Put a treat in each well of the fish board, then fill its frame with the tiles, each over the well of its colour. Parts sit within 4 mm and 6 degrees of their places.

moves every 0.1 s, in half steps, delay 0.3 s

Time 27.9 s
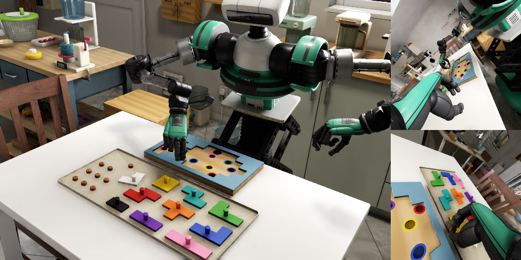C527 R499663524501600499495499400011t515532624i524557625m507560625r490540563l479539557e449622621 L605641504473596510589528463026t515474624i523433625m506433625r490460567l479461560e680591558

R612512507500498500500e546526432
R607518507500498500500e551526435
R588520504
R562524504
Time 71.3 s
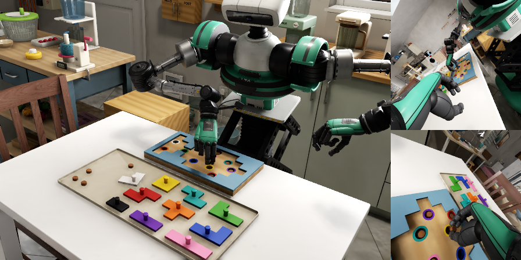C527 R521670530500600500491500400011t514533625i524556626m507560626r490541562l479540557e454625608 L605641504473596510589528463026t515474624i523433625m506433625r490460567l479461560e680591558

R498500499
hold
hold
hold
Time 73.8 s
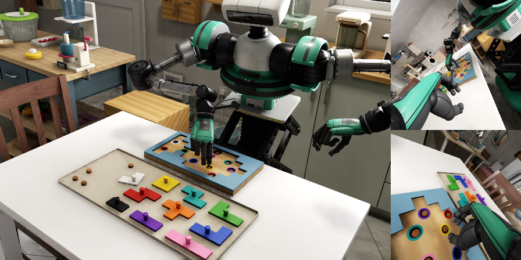C527 R516668530501600499490499400026t515526624i524567625m507567625r491540566l478539559e453624612 L606641504473596510589528463026t515474624i523433625m506433625r490460567l479461560e680591558

R388492493e484476554
R388494493e489478547
R388496493
R388498493
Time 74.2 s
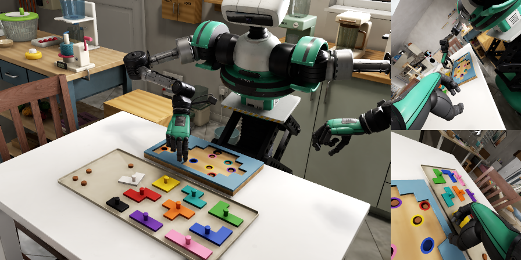C527 R492664528501600499490499400026t515526624i524567625m507567625r491540566l479539559e446616627 L606641504473596510589528463026t515474624i523433625m506433625r490460567l479461560e680592558

R388500493
R388500493
R388502493
R388504493
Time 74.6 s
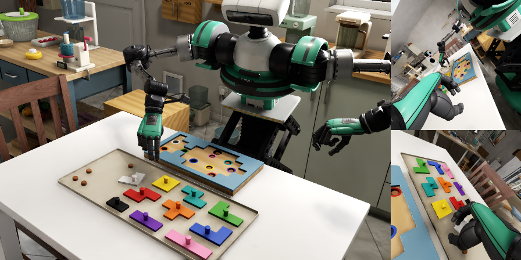C527 R472664526501600499491499400026t515526624i524567625m507567625r491540566l479539559e445614632 L606641504473596510589528463026t515474624i523433625m506433625r490460567l479461560e680591558

R388508493
R389508491
R393514493501500503500e502500475
R397518494e502500471
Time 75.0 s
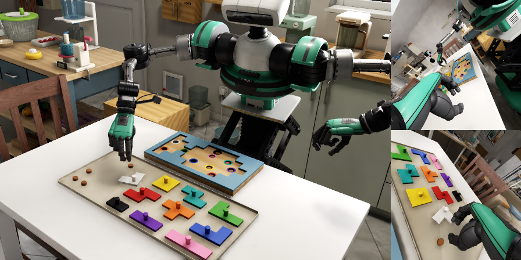C527 R446664525501600499491499400026t515526624i524567625m507567625r491540566l479539559e445613634 L606641504473596510589528463026t515474624i523433625m506433625r490460567l479461560e680591558

R419520493
R443522497
R471518498
R488514500
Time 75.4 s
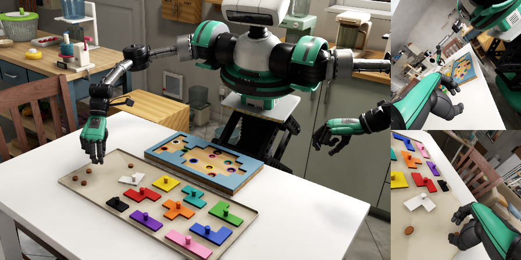C527 R426667523501600499491499400026t515526624i524567625m507567625r491540566l479539559e445613630 L605641504473596509589528463026t515474624i523433625m506433625r490460567l479461560e680591558

R500508500
hold
hold
hold
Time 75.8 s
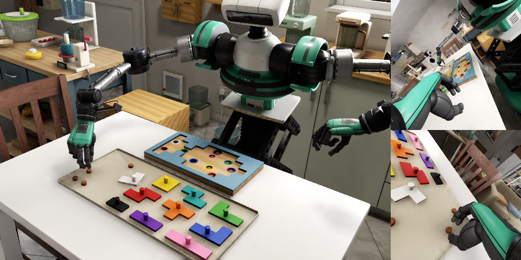C527 R418671523500600499491499400026t515526624i524567625m507567625r491540566l479539559e446615627 L605641504473596510589528463026t515474624i523433625m506433625r490460567l479461560e680591558

hold
R500506500
R500516500t500502500i500498500m500497500
R500524500t500504500i500496500m500495500
R498524499m500495500
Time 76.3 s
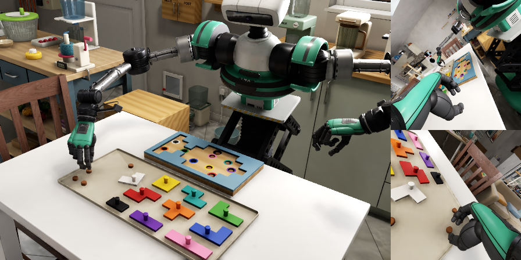C527 R419671523500600499491499400026t515526624i524567625m507567625r491540566l479539559e446615627 L606641504473596510589528463026t515474624i523433625m506433625r490460567l479461560e680591558

R500518500t500504500i500496500m500495500
R501512498t500503500i500496500m500495500
Rt500503500i500496500m500495500
R500502500t500499500i500496500m500499500
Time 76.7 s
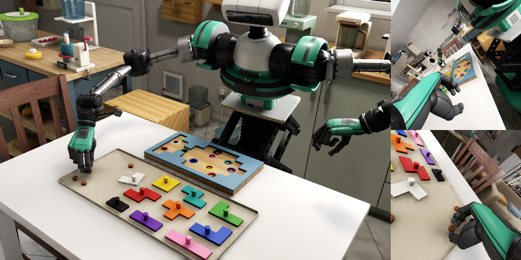C527 R418676523500600499491499400017t515530624i524563625m507562625r491540566l479539559e447617626 L605641504473596510589528463026t515474624i523433625m506433625r490460567l479461560e680591558

Ri500496500
Ri499495500
Rt501503500i499500500m499498500
Rt501504499m499498499r499500499l500500499
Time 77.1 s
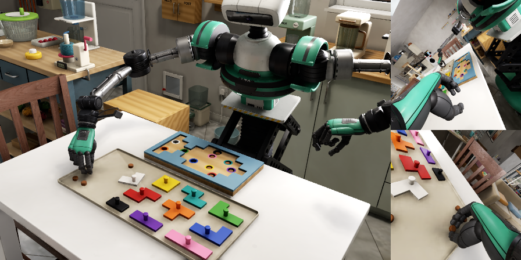C527 R419677522500600499491499400014t515530624i524559625m507559626r491540566l479539559e447617626 L606641504473596510589528463026t515474624i523433625m506433625r490460567l479461560e680591558

Rt501505499i500500499m500497499r499501498l500500498
hold
R500496500t500503500i500498500r500501498l500500498
R500486500
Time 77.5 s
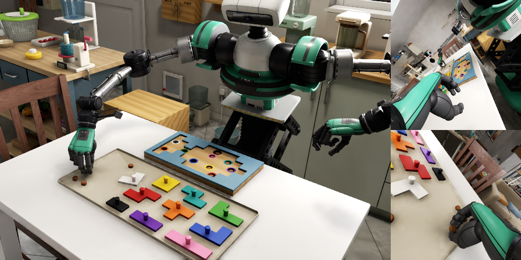C527 R418677522500600499491499400013t515531624i524559626m506558625r490540565l479539559e447617626 L606641504473596510589528463026t515474624i523433625m506433625r490460567l479461560e680591558

R504472500
R526458505501498498500
R548450510501494498500
R575454517500492500500
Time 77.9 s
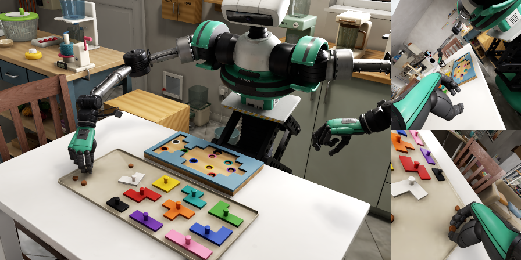C527 R418676522500600499490499400012t515531625i524558626m507558625r490541563l479539557e447617626 L605641504473596510589528463026t515474624i523433625m506433625r490460567l479461560e680591558

R594464520500488500500
R607476521500486500500
R610482521501486498500e497486531
R610488521501486498500
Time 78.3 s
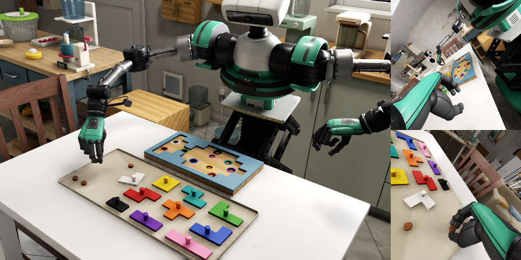C527 R430666525500600499495499400012t515531625i524558626m507558625r490541563l479539557e445614631 L605641504473596510589528463026t515474624i523433625m506433625r490460567l479461560e680591558

R609490522501486498500
R609494522501488498500t499503499m500499500
R609498522501488498500
R609500522499486497500
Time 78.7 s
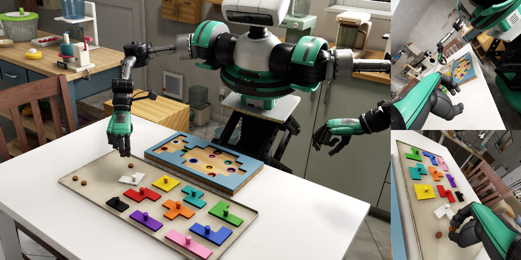C527 R455663530500600499506499400012t515531625i524558626m507558625r490541563l479539557e445611639 L606641504473596510589528463026t515474624i523433625m506433625r490460567l479461560e680591558

R609502522499486497500
R609504522500486500500
R610510521500486500500e501508477
R607514521501488498500
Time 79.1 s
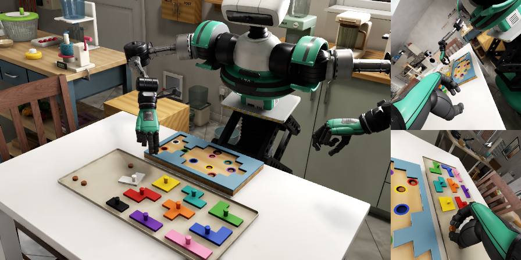C527 R477663534501600499515499401012t514531624i524558626m507558626r490541563l479539557e445613639 L605641504473596510589528463026t515474624i523433625m506433625r490460567l479461560e680591558

R600516519501488498500
R577520516500492500500
R555524511500496500500
R529520507
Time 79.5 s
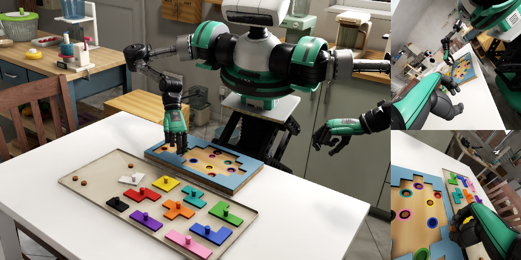C527 R497665538501600499522499402012t514531624i524558626m507558626r490541563l479539557e445614635 L606641504473596510589528463026t515474624i523433625m506433625r490460567l479461560e680592558

R511514502
R502508501
hold
hold
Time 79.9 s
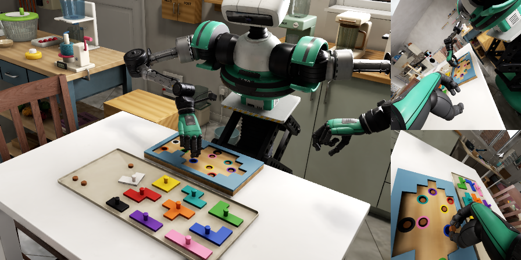C527 R507669540501600500525499403012t514531624i524558626m507558626r490541563l479539557e446619631 L606641504473596510589528463026t515474624i523433625m506433625r490460567l479461560e680592558

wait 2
R498504499
R498510499
R500514500
R499514502
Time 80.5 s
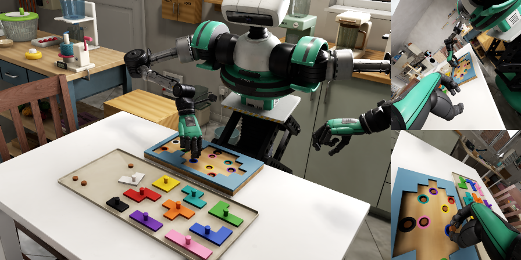C527 R507670540501600499525499403012t514531624i524558626m507558626r490541563l479539557e446619631 L606641504473596510589528463026t515474624i523433625m506433625r490460567l479461560e680592558

R499510502t500501500i500499500m500499500
R500506500t500499500i500501500m500501500
Rt500498500i500502500m500502500
Rt500498500i500503500m500502500
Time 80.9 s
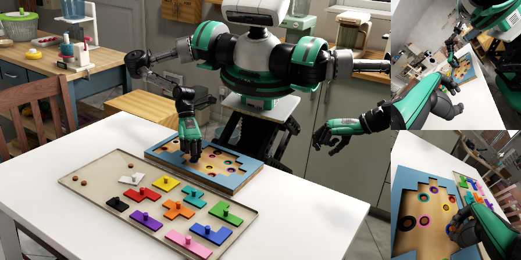C527 R506672540501600500525499403012t514531624i524558626m507558626r490541563l479539557e447620631 L606641504473596510589528463026t515474624i523433625m506433625r490460567l479461560e680592558

Rt500497500i500503500m500503500
Rt500498500i500505500m500505500r500500501l500500501
Rt501501500r500500502l500500502
hold
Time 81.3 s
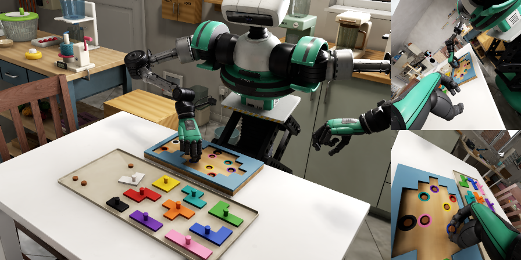C527 R506673540501600500525499403017t514529625i524560626m507560626r490541563l479539557e447620631 L606641504473596510589528463026t515474624i523433625m506433625r490460567l479461560e680592558

R500498500r500500502
R498486499m500499500r500499501l501500501
R494474498t500498500i500501500m500501500r500499501
R475468491t500497500i500503500m500503500
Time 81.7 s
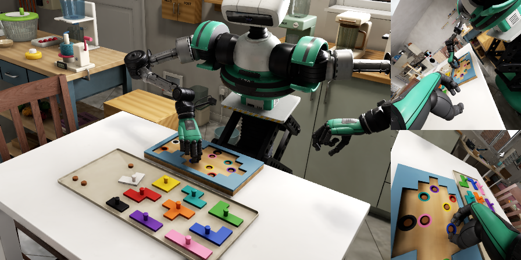C527 R506673540501600500525499403021t515529625i524565626m507565626r490541564l478539558e447620631 L606641504473596510589528463026t515474624i523433625m506433625r490460567l479461560e680592558

R453470481500504500500
R425474469500510500500
R405480463500514500500
R394484458500514500500e496480507
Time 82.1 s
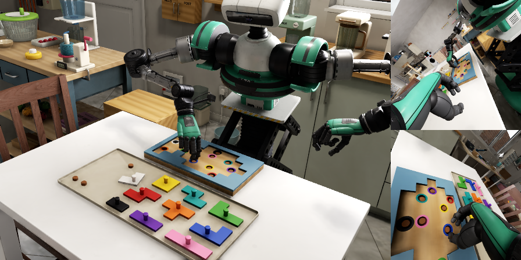C527 R503668539501600499525499403025t515527625i524567626m507567626r490540566l479539559e446617632 L606641504473596510589528463026t515474624i523433625m506433625r490460567l479461560e680592558

R392488457500516500500e497480498
R392492457500516500500
R394496458500516500500
R394498458499516502500
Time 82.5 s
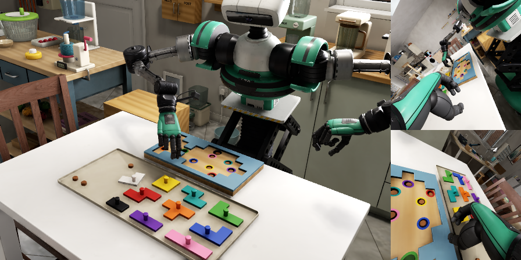C527 R487665532501600499517499401027t515526625i524568626m507568626r490540566l479539559e445615633 L605641504473596510589528463026t515474624i523433625m506433625r490460567l479461560e680591558

R394500458499516502500
R392500457499516502500
R393502455499516502500
R395506456499518502500
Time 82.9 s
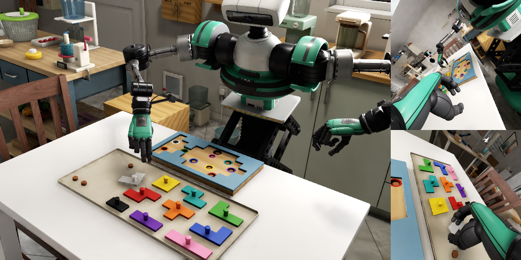C527 R465664523501600500506500400027t515526625i524568626m507568626r490540566l479539559e445613631 L605641504473596510589528463026t515474624i523433625m506433625r490460567l479461560e680591558

R394508458499518502500
R396514459499516502500e513500442
R400518460499514502500
R420520465499510502500
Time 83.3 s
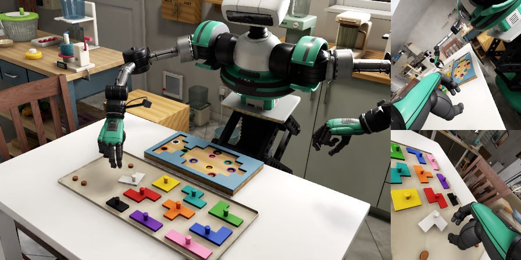C527 R443664514501600500494500400027t515526625i524568626m507568626r490540566l479539559e446614624 L606641504473596509589528463026t515474624i523433625m506433625r490460567l479461560e680591558

R444524476
R472522489501502503500
R489516498
R500508500
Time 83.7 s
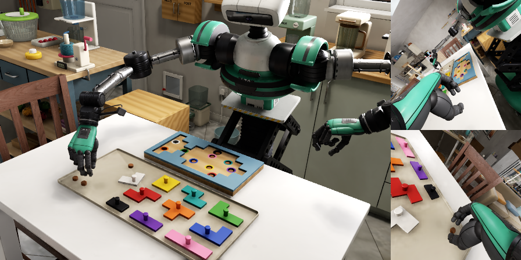C527 R423668507501600499485500401027t515526625i524568626m507568626r490540566l479539559e450615611 L605641504473596509589528463026t515474624i523433625m506433625r490460567l479461560e680591558

hold
hold
R500500500
hold
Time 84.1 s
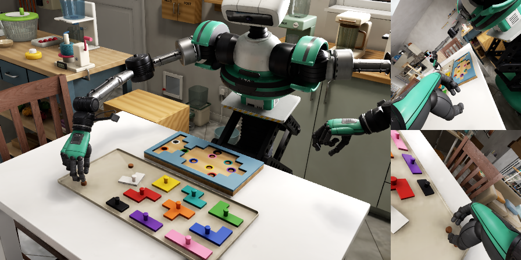C527 R419671505500600500484500401027t515526625i524568626m507568626r490540566l479539559e452616607 L606641504473596510589528463026t515474624i523433625m506433625r490460567l479461560e680591558

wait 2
R500508500498500499500
R500516500t500504500i500495500m500496500
R500524500t500507500i500493500m500493500
R500524500i500493499m500493499
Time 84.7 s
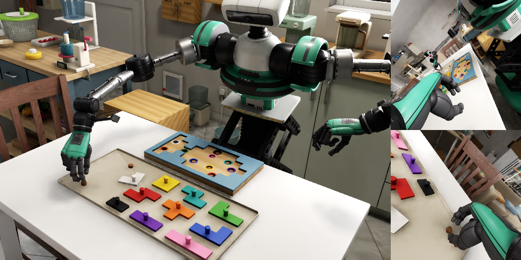C527 R419672505500600499484499401027t515526625i524568626m507568626r490540566l479539559e452616607 L606641504473596510589528463026t515474624i523433625m506433625r490460567l479461560e680591558

R500520500t500505499i500493499m500493499
R500512500t500505500i500494500m500494500
Rt500499500i500495500m499500500
Rt500503499i499500499m499499499
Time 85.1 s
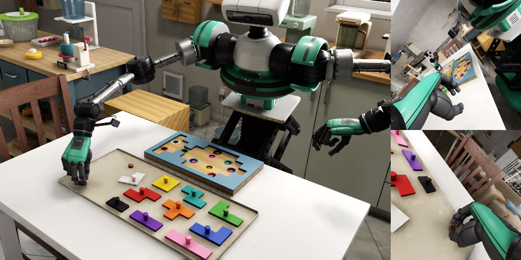C527 R419677505501600499484499401012t515533624i524559625m507560625r490540566l479539559e453618607 L605641504473596510589528463026t515474624i523433625m506433625r490460567l479461560e680591558

Ri499501499r500500498l500500499
R500504500l500500498
Rr500501498
hold
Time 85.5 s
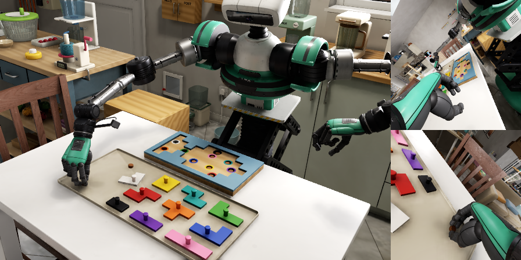C527 R419677505501600499484499401011t515532624i524557625m506559625r490540566l479539559e453619607 L606641504473596510589528463026t515474624i523433625m506433625r490460567l479461560e680591558

hold
R500488500
R505472503500498500500
R524454515500492500500r500500499l500500499
R548448533500484500500i500499500
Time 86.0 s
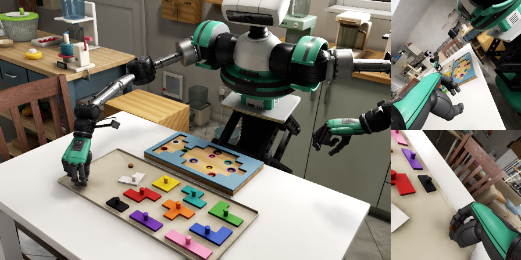C527 R419676505501600499484499401011t515533624i524559625m506559625r490541563l479539557e453618607 L606641504473596510589528463026t515474624i523433625m506433625r490460567l479461560e680591558

R570454550500472500500i500499500e471482572
R585466559501464498500t500500501m500499500r500499503l500500503e476486575
R593478562501458498500t500503500i500496500m500496500e481490571
R597484564501458498500t500504500
